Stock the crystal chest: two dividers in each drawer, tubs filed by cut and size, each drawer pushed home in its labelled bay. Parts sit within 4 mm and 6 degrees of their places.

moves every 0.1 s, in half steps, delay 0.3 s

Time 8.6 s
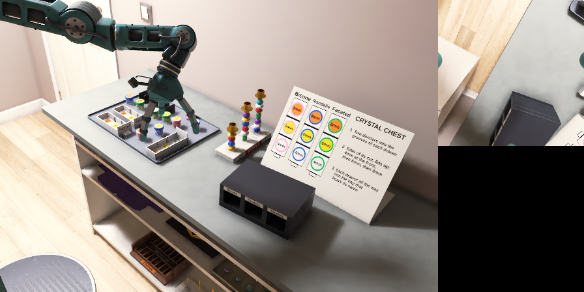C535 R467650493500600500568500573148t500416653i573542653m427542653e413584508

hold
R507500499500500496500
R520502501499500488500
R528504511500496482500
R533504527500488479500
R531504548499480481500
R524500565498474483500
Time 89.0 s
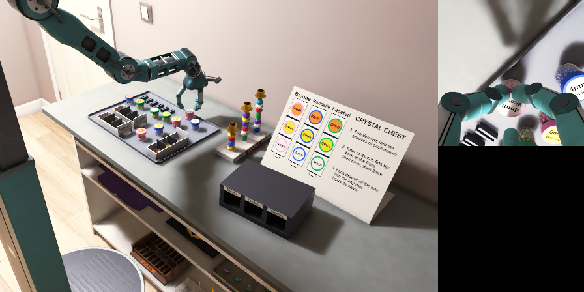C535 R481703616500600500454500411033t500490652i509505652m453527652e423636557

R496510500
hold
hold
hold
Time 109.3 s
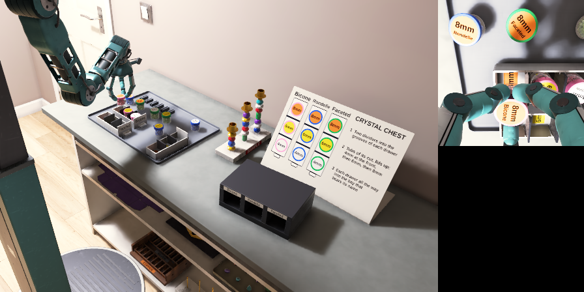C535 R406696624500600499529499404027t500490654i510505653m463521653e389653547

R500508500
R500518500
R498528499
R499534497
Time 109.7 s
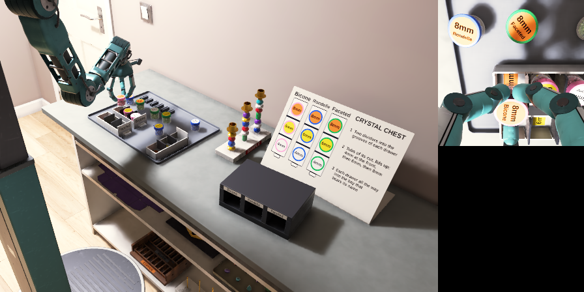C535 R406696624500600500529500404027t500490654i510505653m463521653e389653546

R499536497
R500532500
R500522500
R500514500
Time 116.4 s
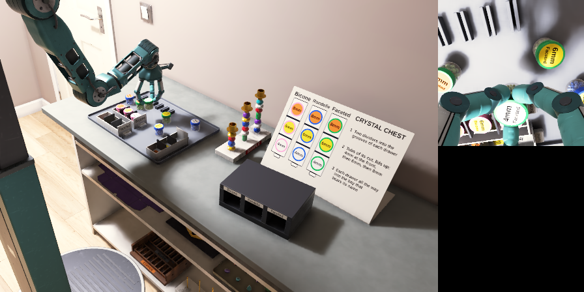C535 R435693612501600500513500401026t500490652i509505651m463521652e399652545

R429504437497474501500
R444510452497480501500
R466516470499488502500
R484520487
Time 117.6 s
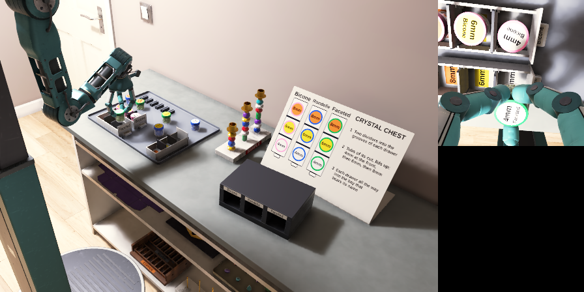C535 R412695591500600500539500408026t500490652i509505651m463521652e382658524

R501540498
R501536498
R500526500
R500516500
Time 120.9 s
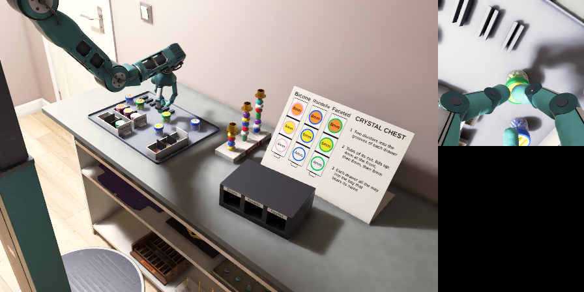C535 R452700613500600499573500432033t500490652i509505653m453527653e417640556

R498502499
hold
R500502500
R500508500
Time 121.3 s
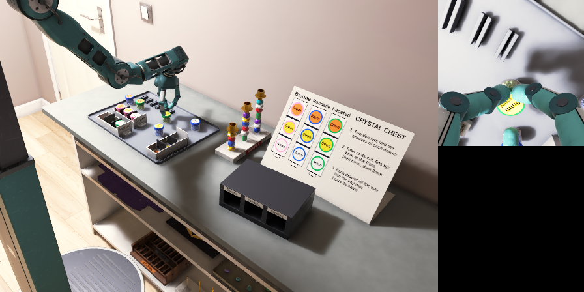C535 R453702614501600500574500432033t500490652i509505653m453527653e417640556

R500516500
R500524500499500502500
R501526498
R500520496
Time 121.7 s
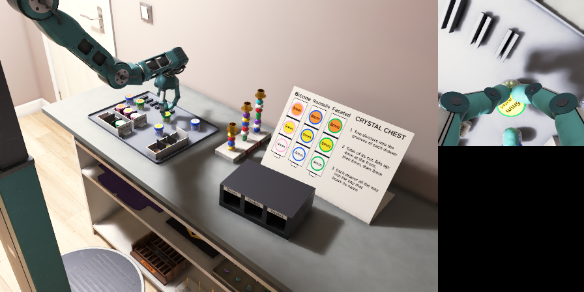C535 R452704613500600500573500432033t500490652i509505653m453527653e417640556

R498510495
hold
hold
hold
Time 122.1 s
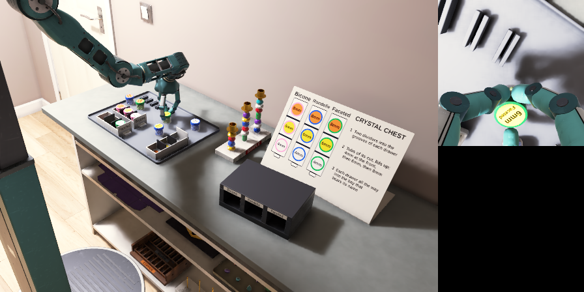C535 R453708613500600499574500432033t500490652i509505653m453527653e418639557

hold
Rm510494500
hold
hold
hold
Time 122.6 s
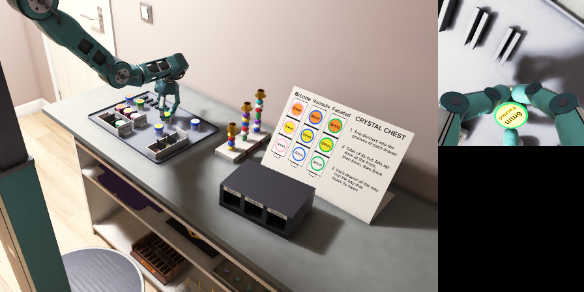C535 R452708613500600500573500432033t500490652i509505653m453527653e418640556

Ri500500499m505497499
Rt500501501m507496499
Rm508495499
Rm509495499
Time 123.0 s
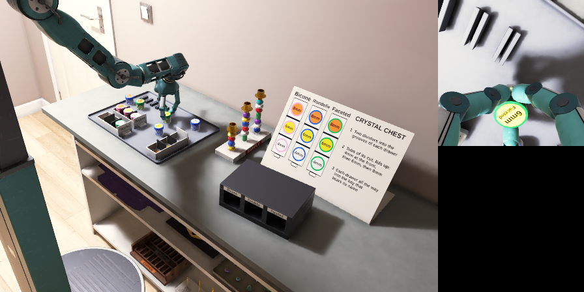C535 R452708613500600500573500432028t500489652i509505653m461522653e418640556

Ri499499499m509495498
Rt500502499i498499499m510494498
hold
hold
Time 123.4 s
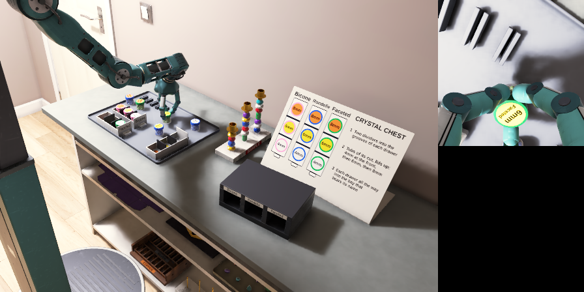C535 R452708613500600500573500432027t500489654i510506652m463521653e418640556

R501490498
R499474497
R496446498502502501500
R486428497502504501500
R450438487500516500500
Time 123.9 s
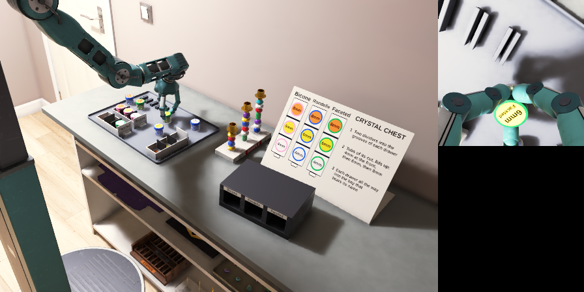C535 R452707613500600499573500432027t500489653i510506652m463521653e418640556

R409462476498528499500
R379480467500536500500
R371486465500538500500
R370492466499538502500
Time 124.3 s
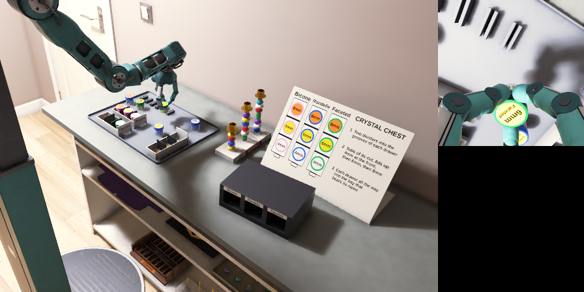C535 R448695612500600501570501429027t500489653i510506652m463521653e413644553

R375498467499538502500
R393506472499534502500
R411510475502528501500
R445518484502518501500
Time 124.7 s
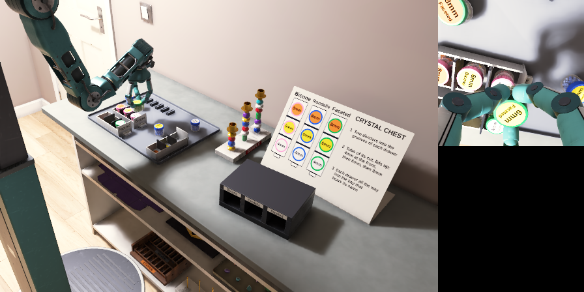C535 R423692605500600500549500413027t500489653i510506652m463521653e394654539

R473522492
R492518498499502502500
hold
hold
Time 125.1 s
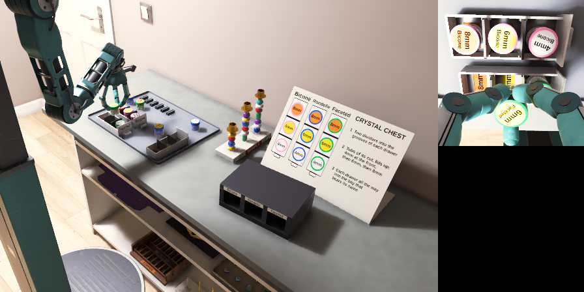C535 R404694600500600501530501405027t500489653i510506652m463521653e382658525

hold
R499506502
R497516501498500499500
R497528501
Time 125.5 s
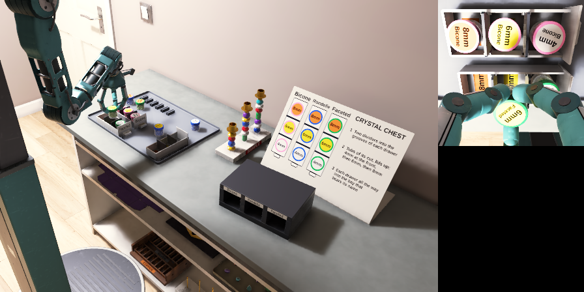C535 R403696599500600501530501404027t500489653i510506652m463521653e382658525

R500534500
R500534500
R500530500
R500522500
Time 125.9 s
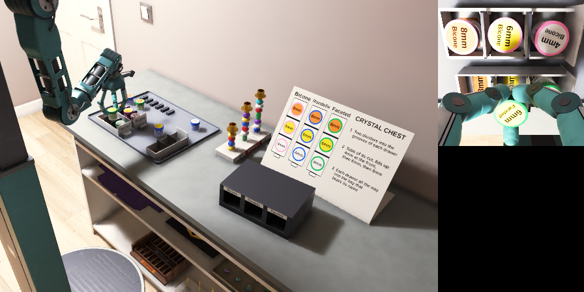C535 R403699600500600500530500404027t500489653i510506652m463521653e382658525

R501514498
hold
R500502500
hold
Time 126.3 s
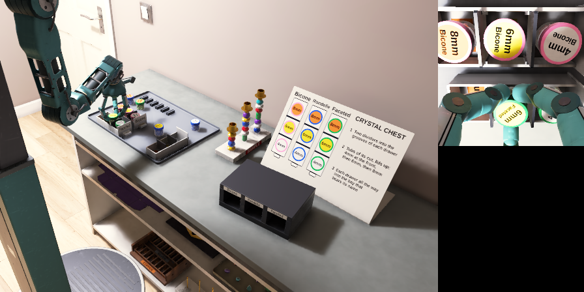C535 R403706600500600500530500404027t500489653i510506652m463521653e381658523

hold
Rt500497500i499499500m491505500
Rt500496500m484509500
Rt500494500i498499501m482511500
Rt500499500i499499500m489506499
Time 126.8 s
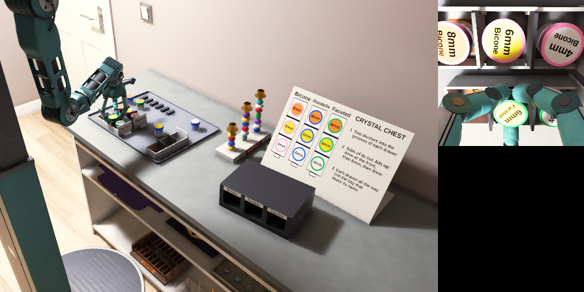C535 R403706600500600500530500404027t500489653i510506652m463521653e381658523

Rt500502500i499500500m501499500
Ri500500499m507496500
hold
Rt500501500
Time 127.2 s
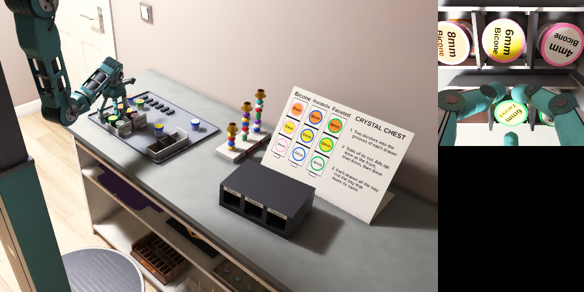C535 R403706600500600500530500404041t500485653i508505653m447531653e381658523

Rt500501500m502499500
Rt500502500
Rt500502499
hold
Rm500500499
R502492501
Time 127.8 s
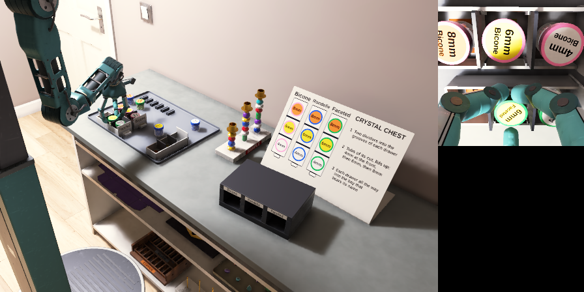C535 R403706600500600500530500404033t500489653i508505652m454527653e381658523

R504480505m499500500
R507464513500498500500
R512454525500492500500
R525466554500480500500
R540486583500468500500
